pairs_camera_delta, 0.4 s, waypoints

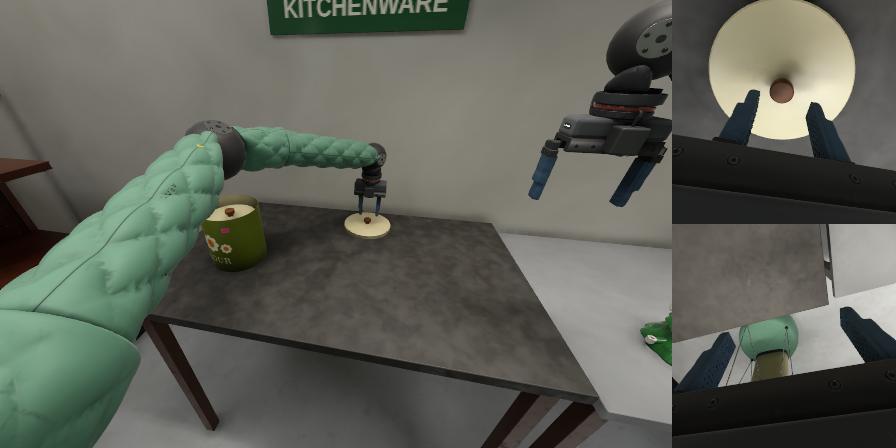R 401 -49 424, 0 86 52, 97 12 -20, 110. L 123 -46 954, 0 86 52, 97 12 -20, 50. Base. Camera 521, 0 -86 -52

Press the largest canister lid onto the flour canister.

R: position x=+0 y=+0 z=+1 rotation rx=+0.0 ry=+0.1 rz=-0.1 | L: position x=-4 y=-1 z=+2 rotation rx=+0.0 ry=+0.1 rz=-0.3 | base forward=+0 left=+0 turn_left=+0.0
